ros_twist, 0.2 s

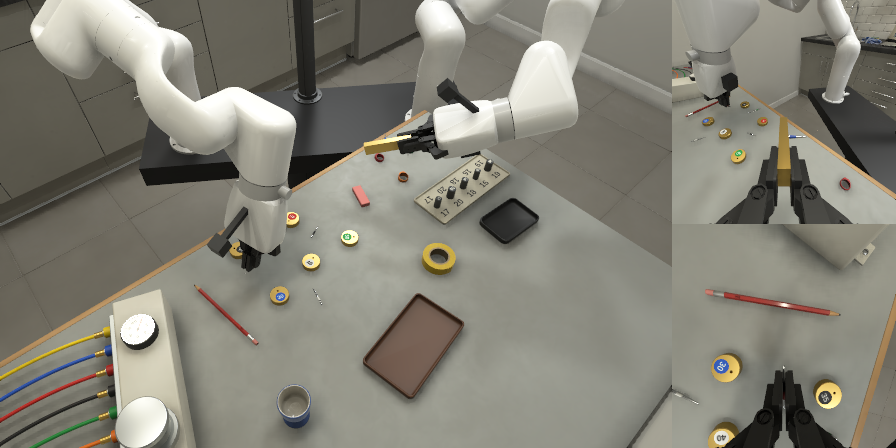R 599 -152 58, 21 -24 -95, -64 -76 5, 3. L 448 163 167, -16 -93 -34, -98 17 0, 11. Camera 1107 -63 757, -63 8 -77, 12 99 0

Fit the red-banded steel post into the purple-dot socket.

right_twist: {linear: {x: -0.081, y: 0.060, z: 0.072}, angular: {x: -0.04, y: 0.51, z: 1.35}}
right_gripper: {position: 0.000}
left_twist: {linear: {x: 0.000, y: 0.000, z: 0.000}, angular: {x: 0.00, y: 0.00, z: 0.00}}
left_gripper: {position: 0.000}
